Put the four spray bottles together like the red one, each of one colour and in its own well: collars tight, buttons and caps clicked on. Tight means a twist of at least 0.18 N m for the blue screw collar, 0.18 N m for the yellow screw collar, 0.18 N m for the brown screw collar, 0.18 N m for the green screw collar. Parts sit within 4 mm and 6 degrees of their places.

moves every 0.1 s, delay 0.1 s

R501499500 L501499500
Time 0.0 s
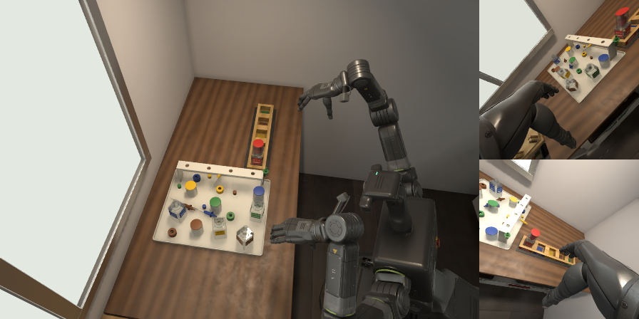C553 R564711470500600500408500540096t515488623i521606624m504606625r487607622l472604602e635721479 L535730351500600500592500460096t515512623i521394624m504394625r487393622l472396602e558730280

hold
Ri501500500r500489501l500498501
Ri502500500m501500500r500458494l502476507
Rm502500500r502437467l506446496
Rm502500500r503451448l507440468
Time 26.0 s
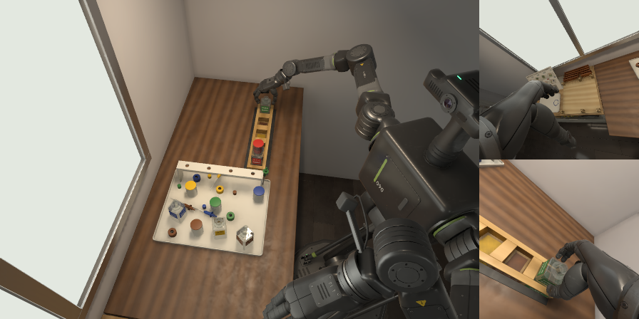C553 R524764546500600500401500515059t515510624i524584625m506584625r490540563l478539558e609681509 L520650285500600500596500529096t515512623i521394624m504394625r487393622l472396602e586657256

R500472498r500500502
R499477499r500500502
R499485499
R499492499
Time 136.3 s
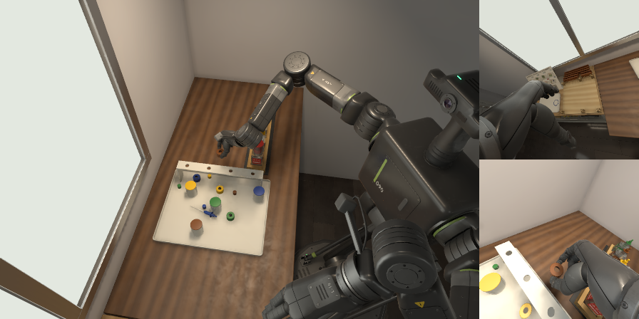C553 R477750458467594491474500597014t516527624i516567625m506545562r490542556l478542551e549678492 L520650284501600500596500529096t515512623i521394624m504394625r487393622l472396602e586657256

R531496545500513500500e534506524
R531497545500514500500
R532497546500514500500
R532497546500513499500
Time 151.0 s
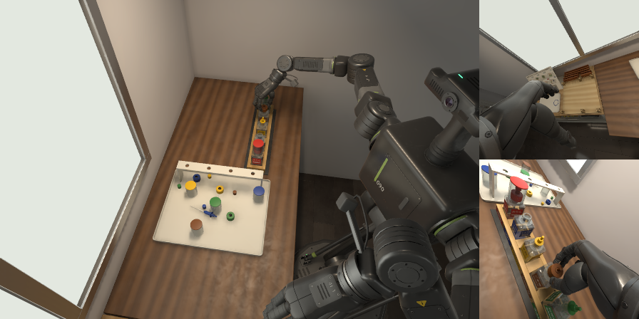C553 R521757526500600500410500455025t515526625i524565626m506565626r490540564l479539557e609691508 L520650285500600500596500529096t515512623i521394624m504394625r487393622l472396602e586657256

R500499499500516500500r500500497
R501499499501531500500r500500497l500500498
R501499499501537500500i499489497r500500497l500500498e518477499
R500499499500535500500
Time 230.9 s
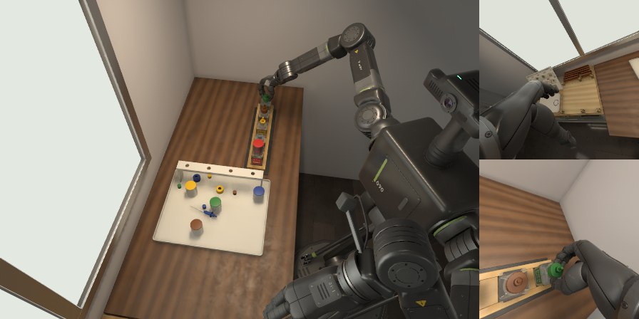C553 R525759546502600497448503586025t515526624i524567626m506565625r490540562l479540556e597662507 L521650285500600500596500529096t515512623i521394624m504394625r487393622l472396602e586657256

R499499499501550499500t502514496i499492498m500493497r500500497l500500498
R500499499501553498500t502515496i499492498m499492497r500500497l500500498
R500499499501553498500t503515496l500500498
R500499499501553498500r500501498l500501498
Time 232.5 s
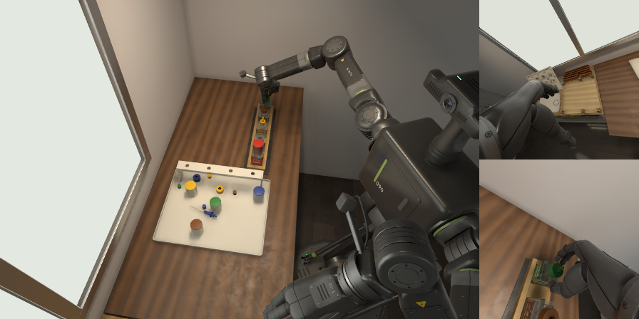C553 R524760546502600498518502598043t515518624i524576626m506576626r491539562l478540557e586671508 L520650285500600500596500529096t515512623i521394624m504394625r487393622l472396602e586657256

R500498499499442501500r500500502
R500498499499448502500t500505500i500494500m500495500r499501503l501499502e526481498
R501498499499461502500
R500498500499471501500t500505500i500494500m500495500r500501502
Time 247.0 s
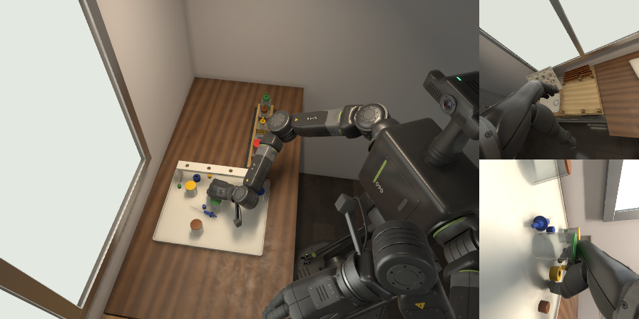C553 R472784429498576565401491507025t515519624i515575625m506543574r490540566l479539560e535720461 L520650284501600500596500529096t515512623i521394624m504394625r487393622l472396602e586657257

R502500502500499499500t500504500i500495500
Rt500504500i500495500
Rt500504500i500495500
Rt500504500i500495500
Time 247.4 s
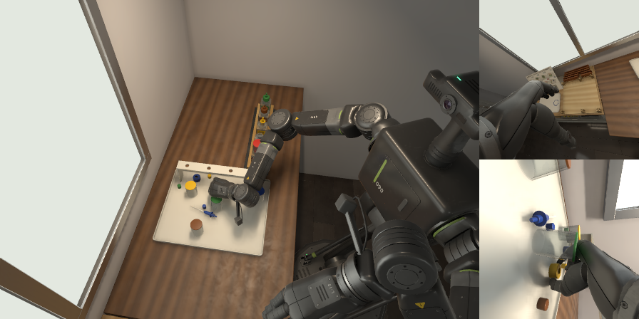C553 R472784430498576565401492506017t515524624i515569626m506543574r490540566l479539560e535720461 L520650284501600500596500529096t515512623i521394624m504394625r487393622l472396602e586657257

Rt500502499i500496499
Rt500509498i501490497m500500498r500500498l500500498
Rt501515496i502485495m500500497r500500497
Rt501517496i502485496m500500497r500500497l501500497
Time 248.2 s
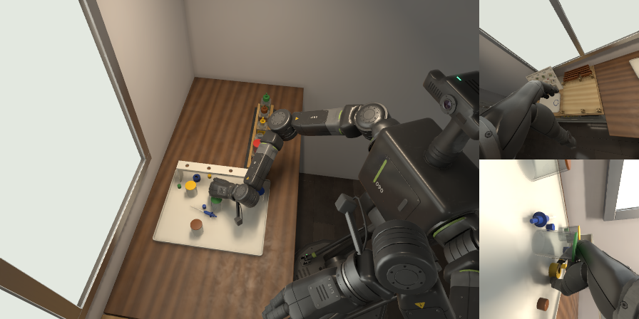C553 R472784429498576565401492506014t515526624i515567625m506543568r490540561l479540555e535720461 L520650284501600500596500529096t515512623i521394624m504394625r487393622l472396602e586657257

R497484492500500501500m500500497r500500497l500500498
R497471494
R498460498500501500500t501516496m500500497r499501498l500501498e494483506
R499453504e494478510
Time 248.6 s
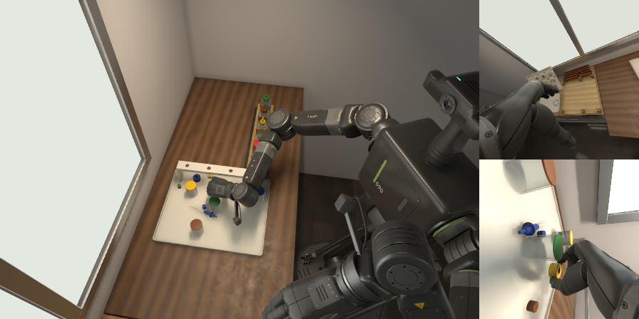C553 R471774427498576565401491506014t516526624i515567625m506544565r490540558l479540553e533717461 L520650284501600500596500529096t515512623i521394624m504394625r487393622l472396602e586657257

R497450509500502500500e495477512
R494455519500504500500m500502499r500502499l500501499
R492464528500505500500
R490475539500507500500
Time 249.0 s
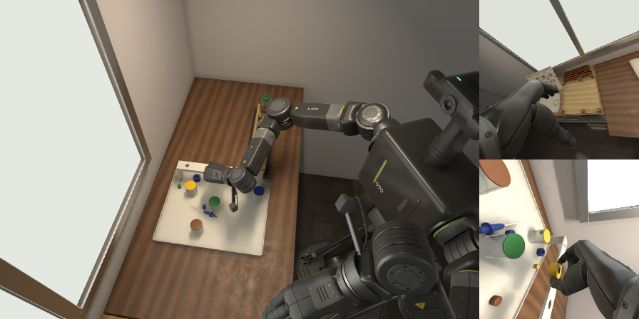C553 R468756434501576564401491511014t516526624i515567625m506545563r490542556l478542551e532708467 L520650284501600500596500529096t515512623i521394624m504394625r487393622l472396602e586657257

R490485547500509499500
R493491553500511499500
R498494553500511500500
R505495553499512500500e515490523
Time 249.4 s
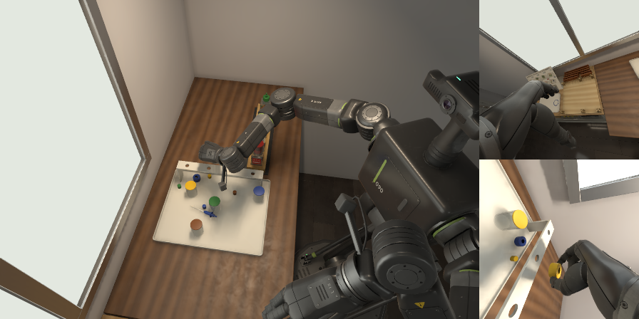C553 R465752454511576564404492525015t516526624i515567625m506545563r490542556l478542551e537704476 L520650284501600500596500529096t515512623i521394624m504394625r487393622l472396602e586657257

R511495551499512500500e516488523
R518494550500512501500
R524495547500511500500
R530495544500511500500
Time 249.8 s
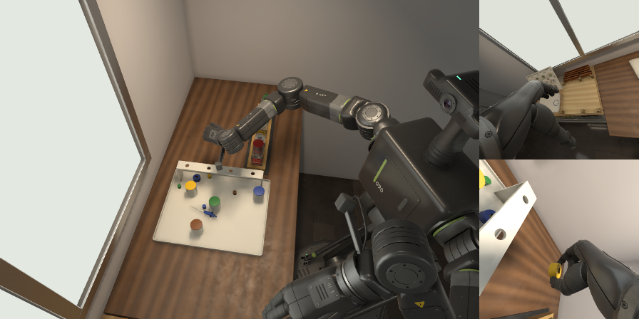C553 R472750475521577560409493541015t516526624i515567625m506545563r490542556l478542551e544700486 L520650284501600500596500529096t515512623i521394624m504394625r487393622l472396602e586657256

R534494540500511500500
R539495536499511500500
R542495533499511500500
R545496530500510499500
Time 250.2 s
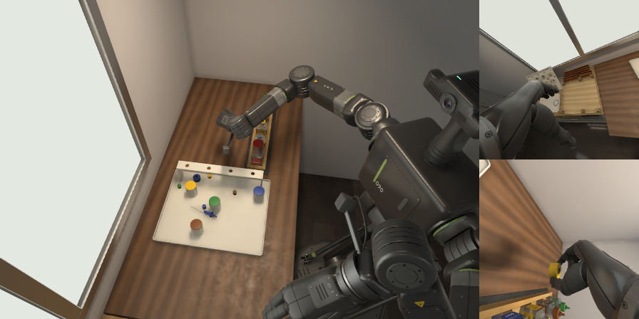C553 R488749491530578555417493555015t516526624i515567625m506545563r490542556l478542551e556694496 L520650284501600500596500529096t515512623i521394624m504394625r487393622l472396602e586657257

R546496526500509499500t500516496r500501499
R547497523500509500500
R547497520499508500500
R541499516499507500500
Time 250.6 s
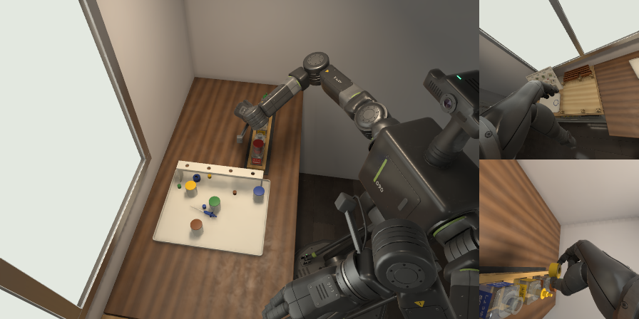C553 R507748501536578551424493565015t515526624i515567625m506545563r490543556l478542551e569684504 L520650285501600500596500529096t515512623i521394624m504394625r487393622l472396602e586657257

R535500513500506499500
R523502507500504499500
R512502503
R505501500500501500500
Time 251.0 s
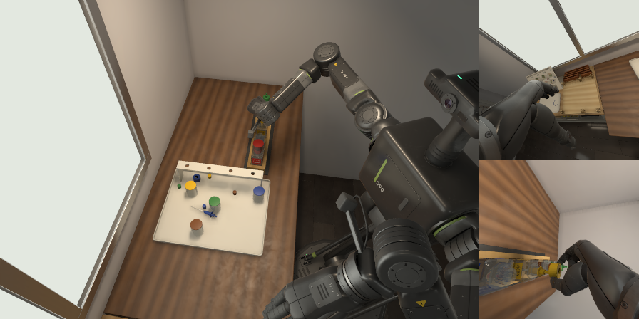C553 R517749505539578548428494569015t514526624i515567625m506545563r490543556l478542551e575679506 L520650285500600500596500529096t515512623i521394624m504394625r487393622l472396602e586657257

hold
hold
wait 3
R500499498
hold
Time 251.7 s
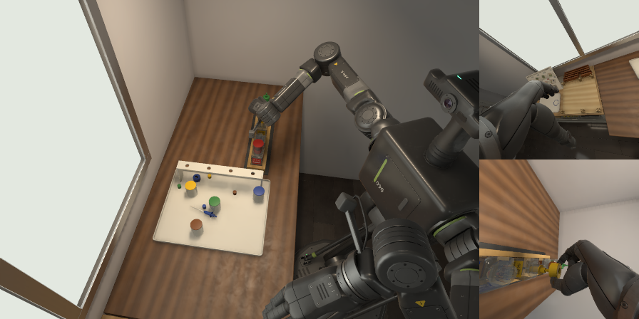C553 R518749505540578548428494569015t514526624i515567625m506545563r490543556l478542551e575679506 L520650285500600500596500529096t515512623i521394624m504394625r487393622l472396602e586657257

hold
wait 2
R501501499
R501503499
R501504500
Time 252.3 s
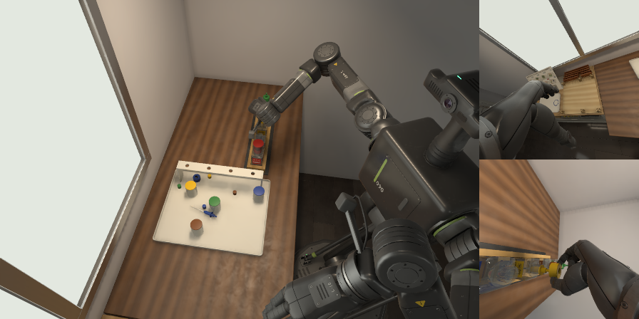C553 R518750505540578548428494569015t514526624i515567625m506545563r490543556l478542551e575679506 L520650285500600500596500529096t515512623i521394624m504394625r487393622l472396602e586657257

R501504500
R501505499
R501505499
R500505499
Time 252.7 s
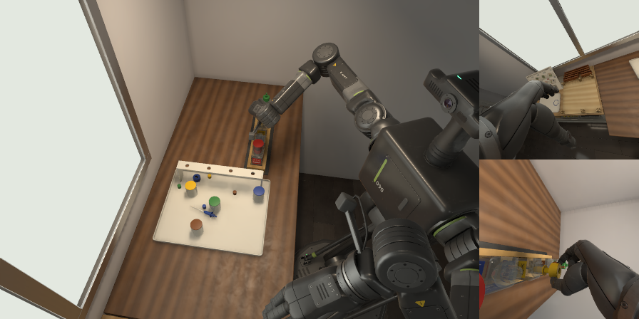C553 R518752505540578548428494569015t514526624i515567625m506545563r490543556l478542551e574680506 L520650285500600500596500529096t515512623i521394624m504394625r487393622l472396602e586657257

R500504499
R501504499
R501504499
R501505499
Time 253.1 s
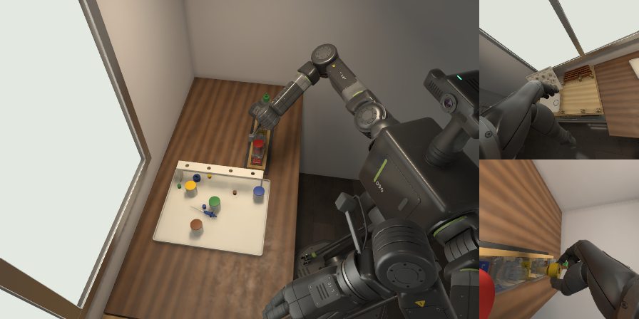C553 R518755505540578548428494569015t514526624i515567625m506545563r490543556l478542551e573681506 L520650285500600500596500529096t515512623i521394624m504394625r487393622l472396602e586657257

R500505499
R500504499
R500504499
R501505499
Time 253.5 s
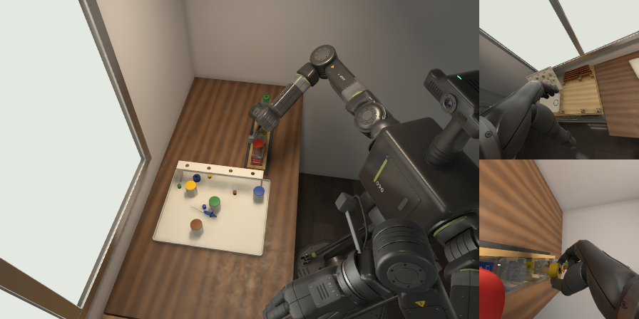C553 R518757505540578548428493569014t513527624i515567625m506545563r490543556l478542551e573682505 L520650284500600500596500529096t515512623i521394624m504394625r487393622l472396602e586657257

R501498499t504515496
R501497500
hold
hold
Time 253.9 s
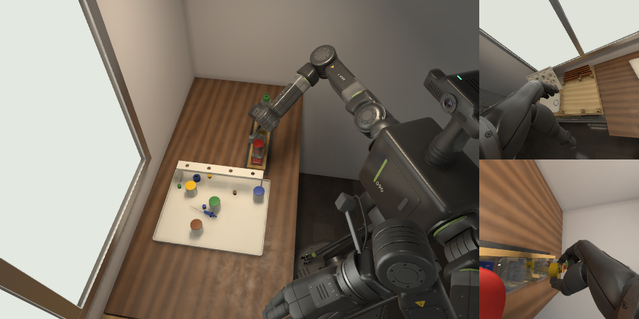C553 R518757505540578548428494569015t515526624i515567625m506545563r490543556l478542551e573682505 L520650285500600500596500529096t515512623i521394624m504394625r487393622l472396602e586657256

hold
hold
R501498499500502500500
R500499499500507500500
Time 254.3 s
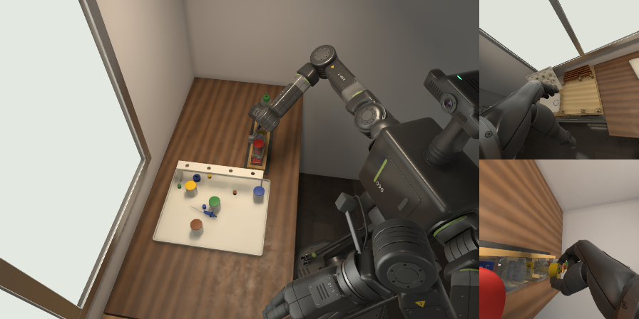C553 R518756505540578548429494570015t515526624i515567625m506545563r490543556l478542551e573682505 L520650285500600500596500529096t515512623i521394624m504394625r487393622l472396602e586657257

R500499499500508500500
R500499499500503500500
R502499499500496500500
R503499499500490500500
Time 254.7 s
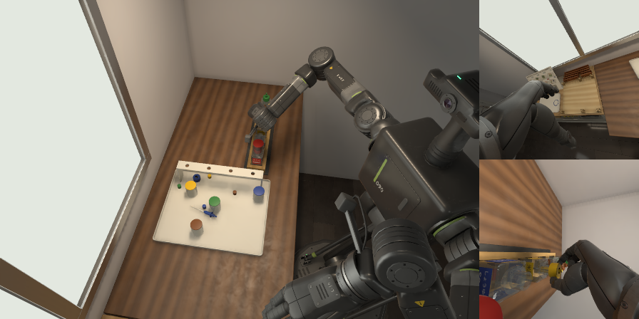C553 R518757505542578546432494573015t515526624i515567625m506545563r490543556l478542551e572683505 L520650285501600500596500529096t515512623i521394624m504394625r487393622l472396602e586657257

R503499499500487500500
R501500500500490500500
R500500500
R499500499500504500500
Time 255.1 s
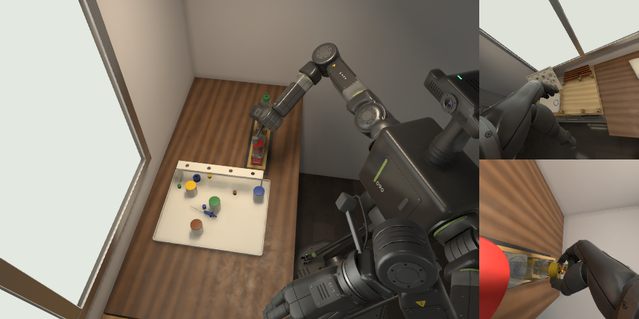C553 R518757505536578551423494563015t515526624i515567625m506545563r490543556l478542551e575680506 L520650285500600500596500529096t515512623i521394624m504394625r487393622l472396602e586657257

R498500498500510500500
R498500498500513500500
R500500499500511500500
R501500499500504500500
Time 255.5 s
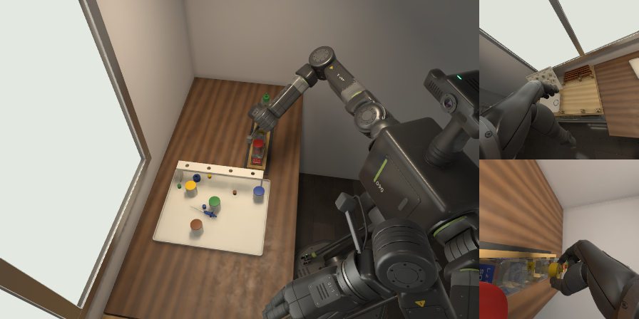C553 R518757505543578545433494574015t515526624i515567625m506545563r490543556l478542551e571683505 L520650285500600500596500529096t515512623i521394624m504394625r487393622l472396602e586657257

R502500499500496500500
R503500499500489500500
R503500499500487500500
R502500499500490500500
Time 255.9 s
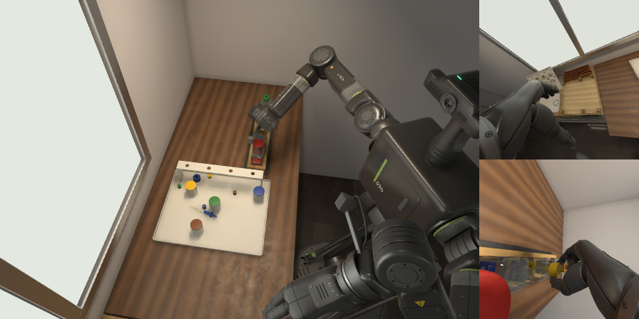C553 R518758505538578550425494566014t516527624i515567625m506545563r490543556l478542551e573681506 L520650285500600500596500529096t515512623i521394624m504394625r487393622l472396602e586657257

R500501499
R499501499500504500500t499515496i503483495
R499501499500508500500
R500501499500506500500
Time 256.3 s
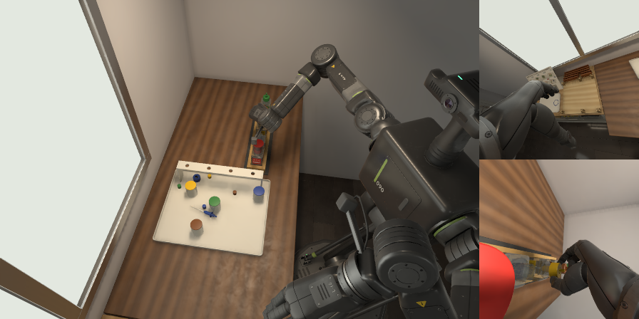C553 R518758505539578549427494568014t515527624i515567625m506545563r490543556l478542551e573682505 L520650284500600500596500529096t515512623i521394624m504394625r487393622l472396602e586657257

hold
hold
R501499499
hold
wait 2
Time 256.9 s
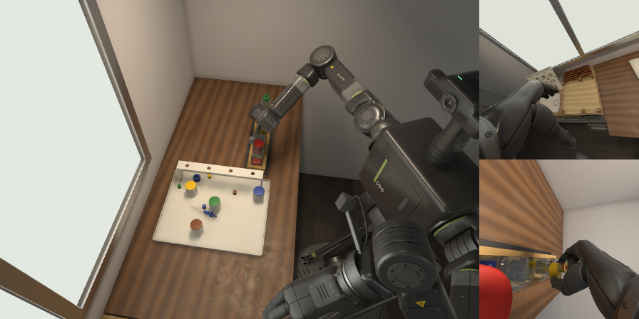C553 R518758505540578548428494569014t514527624i515567625m506545563r490543556l478542551e573682505 L520650285500600500596500529096t515512623i521394624m504394625r487393622l472396602e586657256

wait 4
R500499499
Rt501508498i502490498
R500500499500499500500t500501500i500499500
R501501499t500499500i500501500
R501501499500500500500t500499500i500501500
Rt500498500i500501500
Rt500497500i500502500
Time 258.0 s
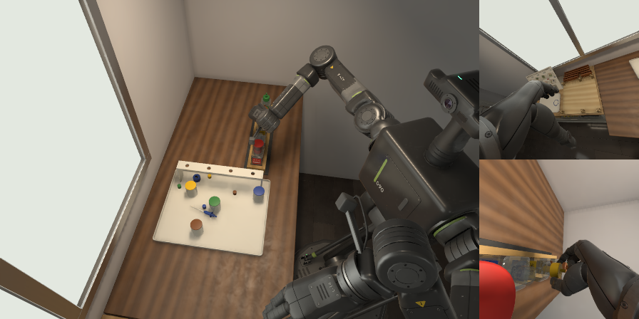C553 R518759505540578548428494569017t514525624i515570626m506545563r490543556l478542551e572682505 L520650285500600500596500529096t515512623i521394624m504394625r487393622l472396602e586657257

R500497499t500495500i500505500m500499504r500499502l500499501
R501493499500497500500t501496500m500499506r500498506l500499503
R501488499500492500500i500502500m500500506r500499505l500499503
R502481498500486500500m500500506r500499503l501499505
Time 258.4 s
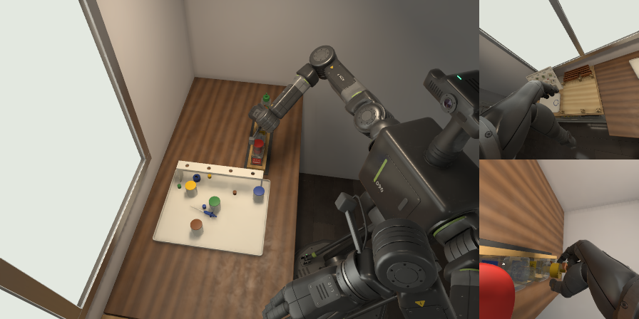C553 R518757505538578549426494567024t515521624i515574626m506544567r490541560l478541553e574680506 L520650285501600500596500529096t515512623i521394624m504394625r487393622l472396602e586657257

R503477499500481500500m500499505r500498504l500500503
R503475499500477501500m500499504l500500503
R503478498500478500500t500499501r500499503
R503483498500483500500
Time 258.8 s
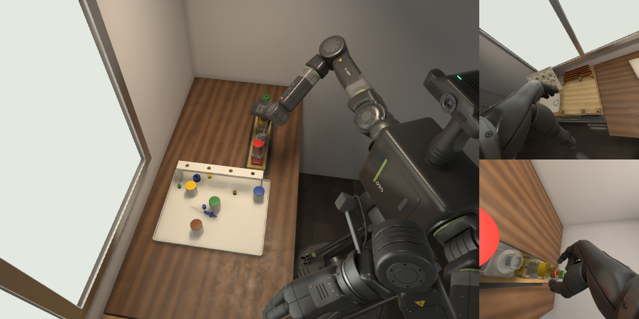C553 R518748505523578558410494543024t515520624i515574626m506543573r490539564l478540557e584669507 L520650285500600500596500529096t515512623i521394624m504394625r487393622l472396602e586657257

R502490499500489500500r500501502l501499502
R500495499
hold
hold
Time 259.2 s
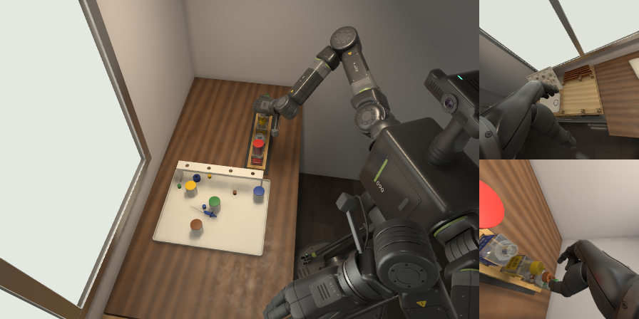C553 R518745505515578561405494531025t515519625i515574626m506543574r490540566l479539560e588664507 L520650285500600500596500529096t515512623i521394624m504394625r487393622l472396602e586657257

hold
R501499499i500501500m500500501
Rt500494500i501508501m499501507
Rt500483501i502518501m498511532
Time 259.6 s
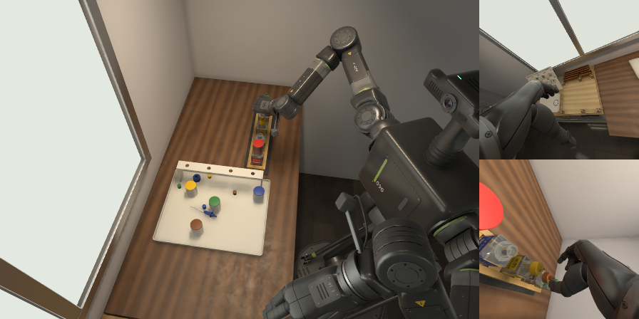C553 R518745505515578561405494531027t515518625i515577626m506543576r490540566l479539560e588664507 L520650285500600500596500529096t515512623i521394624m504394625r487393622l472396602e586657257

Rt500474499i505524499m498540547
Rt500476498i507521498m500553540
Ri507513498m502548517
Ri504505499m502526502
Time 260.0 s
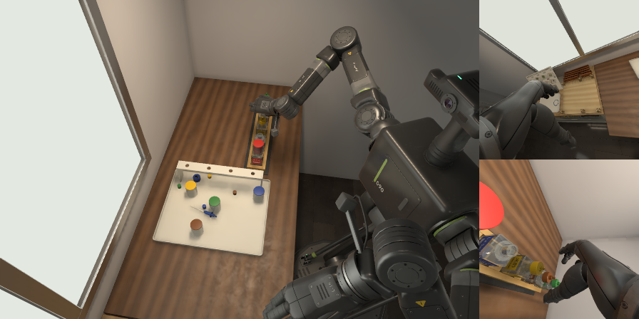C553 R518745505515578561405494531095t515490624i522605625m505595627r490540566l479539560e588664507 L520650285500600500596500529096t515512623i521394624m504394625r487393622l472396602e586657257

Rm501512499
hold
R500497499t500509501i500495501m500495499
R499494500498499501500t500514501i500490501m500488499
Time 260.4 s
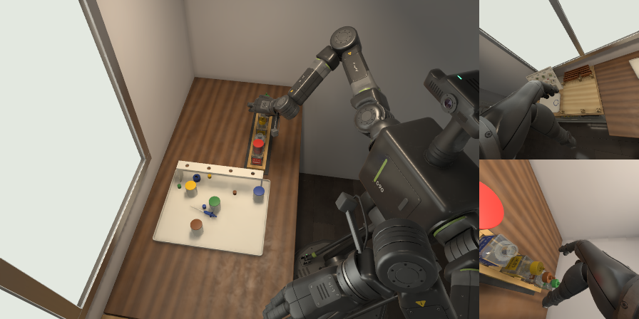C553 R518745505515578561405494531096t515491624i524604625m506605625r490540566l479539560e588664507 L520650285500600500596500529096t515512623i521394624m504394625r487393622l472396602e586657257

R498489501495499501500t500514501i500488501m500488500
R498483503491499502500t500512500i500489500m500488500
R499479503487498503500t500513500i500489500m500488500
R503481501484497504500t500513500i500490500m500488500
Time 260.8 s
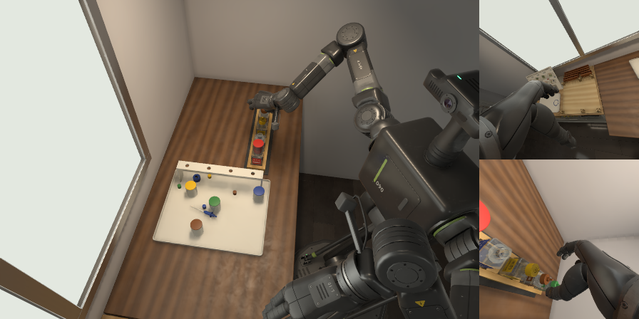C553 R517739506512585551405495530064t515509624i524588626m506588625r490540566l479539560e595659506 L520650285500600500596500529096t515512623i521394624m504394625r487393622l472396602e586657257

R504484500482497504500t500505500i500489500m500489500
R504488500480497504500t500503500i500496500m500495500
R503492500480497504500t500502500i500495500m500496500e525489494
R502499501480497504500i500498500m500499500
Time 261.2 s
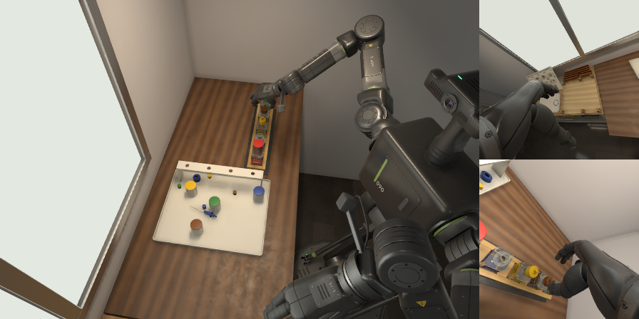C553 R519735505505596527404498527047t515516625i524579626m506578625r490540566l479539560e607652504 L521650285500600500596500529096t515512623i521394624m504394625r487393622l472396602e586657257

R500507502482498503500t501500500m500499500
R499516502485498503500t500503500i500497500m500498500
R499521501488499502500t500501500i500499500m500499500
R500524500492499501500
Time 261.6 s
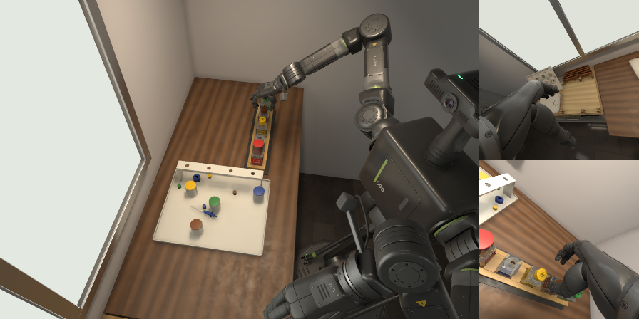C553 R518741505501600504403500524043t515518625i524576626m506576625r490540566l479539560e608651504 L520650285500600500596500529096t515512623i521394624m504394625r487393622l472396602e586657256

R500524500496500501500
R500522499498500501500
R500519499
R500516498
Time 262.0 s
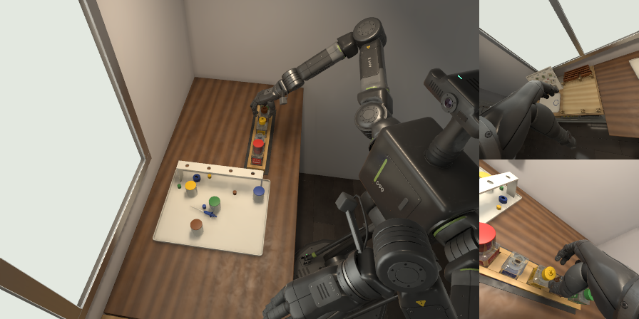C553 R518751505500600500403500524043t515518625i524576626m506576625r490540566l479539560e605656506 L520650285500600500596500529096t515512623i521394624m504394625r487393622l472396602e586657256

R500513498
R500511499
R500509500t500505500i500494500m500495500
R500506499
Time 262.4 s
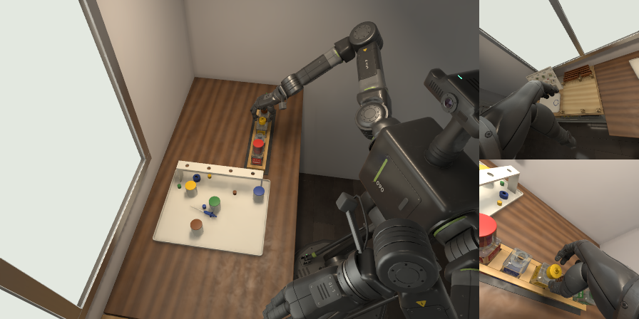C553 R518756505500600500403500524041t515519625i524575626m506575625r490540566l479539560e604660507 L520650285500600500596500529096t515512623i521394624m504394625r487393622l472396602e586657256

R500503499t500505500i500494500m500495500
R500501499500499500500t500505500i500494500m500495500
Rt500505500i500494500m500495500
Rt500505500i500493500m500495500
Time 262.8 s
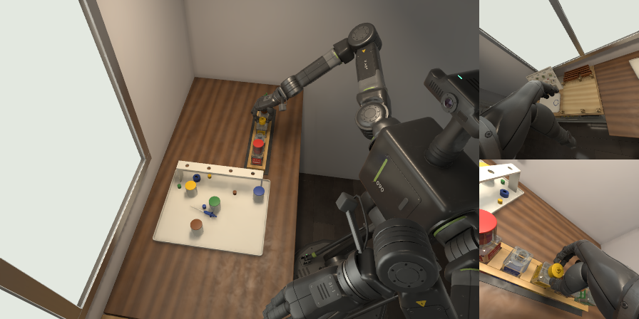C553 R518757505500600500403500523028t515525625i524567626m506568625r490540566l479539560e604661507 L520650285500600500596500529096t515512623i521394624m504394625r487393622l472396602e586657256

R500498499500501500500t500500499i500499499m500495500
Rt500507498i499496498m500498499r500500499
Rt501514496i499493498m500497498r500500497l500500498
Rt502521495i499491498m500494497
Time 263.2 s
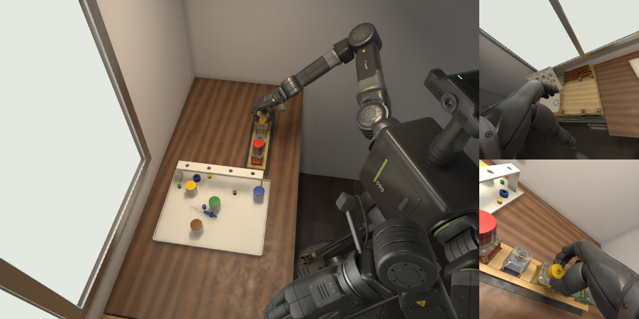C553 R518757505500600500403500524026t515525624i524566625m506566625r490540565l479539559e604661507 L520650285500600500596500529096t515512623i521394624m504394625r487393622l472396602e586657256

Rt502519495r500500497l501500497
Ri498490497r500500497
Rt502517495i498489497m500493497l501501498
Rr500500497l500500498e504505501
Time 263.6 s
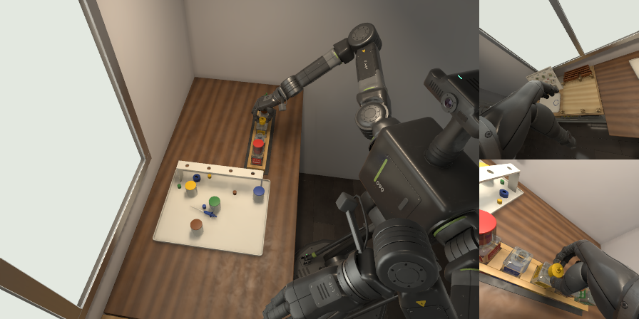C553 R518757505500600500403500524024t515527624i524566626m506566625r491540561l479540556e604661507 L520650285500600500596500529096t515512623i521394624m504394625r487393622l472396602e586657256

Re508511502
Rr500500497l500500498e510515502
Re512518502
Rr499501498l500501498e513521502
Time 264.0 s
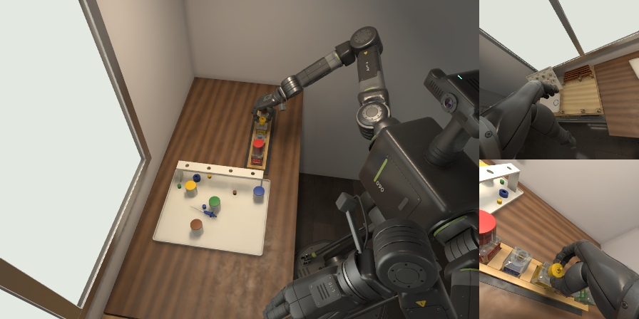C553 R518757505500600500403500524024t515527624i524566626m506566625r491540558l479540553e608667508 L520650285500600500596500529096t515512623i521394624m504394625r487393622l472396602e586657256

Re512522501
R500499499e513522501
Rr500501499l500501499e511525500
Re511525499
